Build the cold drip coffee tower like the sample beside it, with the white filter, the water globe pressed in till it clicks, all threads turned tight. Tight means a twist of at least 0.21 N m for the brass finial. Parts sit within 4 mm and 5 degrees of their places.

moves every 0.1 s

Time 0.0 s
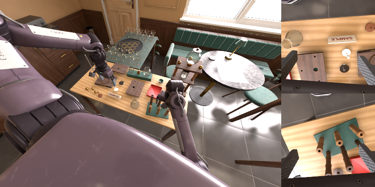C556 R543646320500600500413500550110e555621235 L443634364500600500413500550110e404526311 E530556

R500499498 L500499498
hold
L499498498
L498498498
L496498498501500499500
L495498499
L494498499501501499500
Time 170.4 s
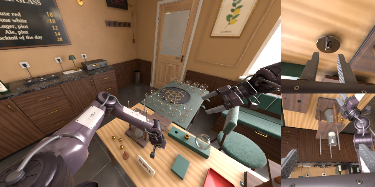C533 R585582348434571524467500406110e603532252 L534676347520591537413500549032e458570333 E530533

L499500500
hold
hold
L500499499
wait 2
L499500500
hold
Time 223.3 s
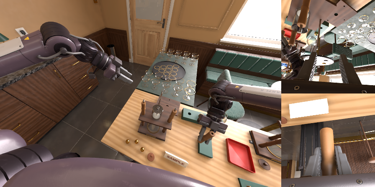C549 R580632285467571438588499453023e618539268 L489579341570571512484500599040e384537281 E511549

R474464533500510501500e480472515
R474464533500510500500e480475513
R474465533500510500500e479477512
R474465532500509500500e481482511
R473465532500509500500e482485510
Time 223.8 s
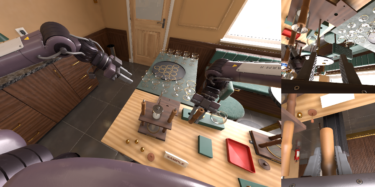C549 R566612304456571445578499437023e608526273 L489579341570571512484499599040e384538281 E511549

R472466532500510501500e483487509
R471467531500510501500e484490508
R470467530500510500500e485491507
R468467530500510500500
R466469529501510500500
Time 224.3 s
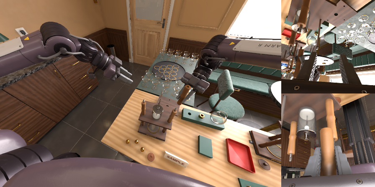C549 R548594322446571454564499423023e600520277 L489579341570571512484499599040e384538281 E511549

R465471528501510500500
R467474525500509501500e485499510
R470478521500508501500
R475484518501507500500
R481493514500506500500
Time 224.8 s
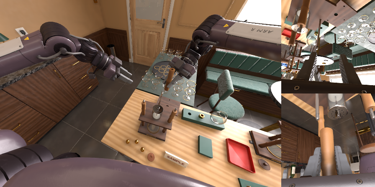C549 R531582335440571463552500415023e594520282 L489579341570571512484499599040e385538281 E511549

R487504509500504501500
R492512505
R498514502500501500500
R500511499
R500506497501500500500
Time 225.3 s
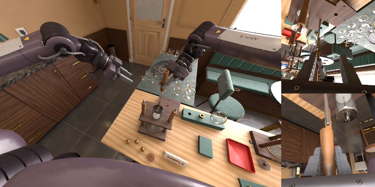C549 R528588337439571465549499413023e593526285 L489579341570571512484500599040e384538281 E511549

hold
hold
hold
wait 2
R502499498
R503499498 L501499498
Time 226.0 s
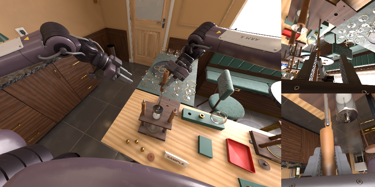C549 R528588337439571465549500413023e593526285 L489579341570571512484500599040e385538281 E511549

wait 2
R501500498
hold
R501501497
R502502496
R502504496
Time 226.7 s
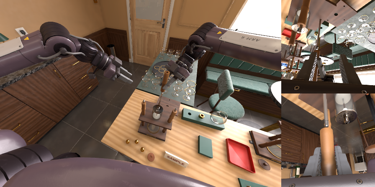C549 R529589337439571465549500413023e594526284 L489579341570571512484500599040e385538281 E511549

R501505497
R500505498
R500505498
R501506498
R501506498
